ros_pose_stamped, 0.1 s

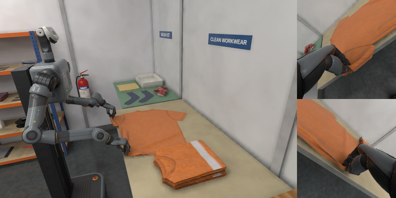R 455 -306 26, 20 1 -98, 98 6 20, 0, tips 7 43 122, 23 46 123, 6 59 128, -13 48 121. L 388 177 51, 0 0 -100, -100 -5 0, 0, tips 15 -40 124, 24 -53 125, 6 -52 125, -13 -48 121. Base. Camera 444 -1310 791, 17 91 -38, 98 -21 -6
right_pose: {position: {x: 0.4553, y: -0.3057, z: 0.0263}, orientation: {x: 0.681, y: 0.726, z: 0.072, w: 0.070}}
right_gripper: {position: 0.0000}
right_thumb: {thumb_x: 0.0074, thumb_y: 0.0427, thumb_z: 0.1219}
right_index: {index_x: 0.0234, index_y: 0.0457, index_z: 0.1233}
right_middle: {middle_x: 0.0056, middle_y: 0.0589, middle_z: 0.1284}
right_ring: {ring_x: -0.0127, ring_y: 0.0482, ring_z: 0.1208}
left_pose: {position: {x: 0.3880, y: 0.1772, z: 0.0511}, orientation: {x: 0.725, y: -0.689, z: 0.001, w: 0.002}}
left_gripper: {position: 0.0000}
left_thumb: {thumb_x: 0.0149, thumb_y: -0.0397, thumb_z: 0.1241}
left_index: {index_x: 0.0240, index_y: -0.0528, index_z: 0.1254}
left_middle: {middle_x: 0.0056, middle_y: -0.0523, middle_z: 0.1249}
left_ring: {ring_x: -0.0126, ring_y: -0.0480, ring_z: 0.1214}
base: {forward: 0.0000, left: 0.0000, turn_left: 0.000}

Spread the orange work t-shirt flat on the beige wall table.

right_pose: {position: {x: 0.4404, y: -0.3043, z: 0.0250}, orientation: {x: 0.683, y: 0.724, z: 0.065, w: 0.062}}
right_thumb: {thumb_x: 0.0226, thumb_y: 0.0778, thumb_z: 0.1015}
right_index: {index_x: 0.0219, index_y: 0.0250, index_z: 0.1114}
right_middle: {middle_x: 0.0056, middle_y: 0.0352, middle_z: 0.1170}
right_ring: {ring_x: -0.0121, ring_y: 0.0477, ring_z: 0.1206}
left_pose: {position: {x: 0.3799, y: 0.1791, z: 0.0520}, orientation: {x: 0.725, y: -0.689, z: 0.001, w: 0.002}}
left_thumb: {thumb_x: 0.0233, thumb_y: -0.0808, thumb_z: 0.1006}
left_index: {index_x: 0.0220, index_y: -0.0276, index_z: 0.1132}
left_middle: {middle_x: 0.0056, middle_y: -0.0389, middle_z: 0.1179}
left_ring: {ring_x: -0.0122, ring_y: -0.0480, ring_z: 0.1213}
base: {forward: 0.0001, left: 0.0000, turn_left: 0.000}
